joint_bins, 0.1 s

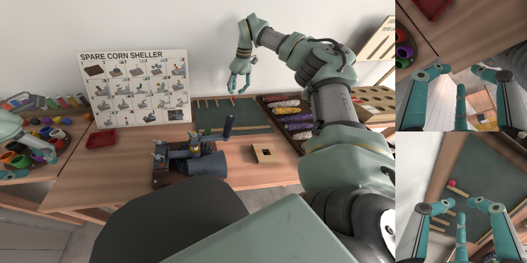R joints 106 47 -100 61 -123 120 -9, 580 -427 92, 0 0 -100, -95 31 0, 28, tips 0 -22 146, 19 11 146, -19 11 147. L joints 123 55 -100 118 -106 118 -83, 395 266 148, 1 1 -100, -27 -96 -1, 45, tips 0 30 146, 27 -15 147, -26 -16 146. Torso joints 194. Base. Head -22 47. Camera 99 -30 429, 63 -25 -73, -37 -93 0

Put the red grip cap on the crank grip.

125 124 128 118 129 126 124 50 128 128 128 128 128 128 128 128 128 128 128 128 128 128 128 128 81 128 128 128 128 128 128 128 128 128 128 128 128 128 128 128
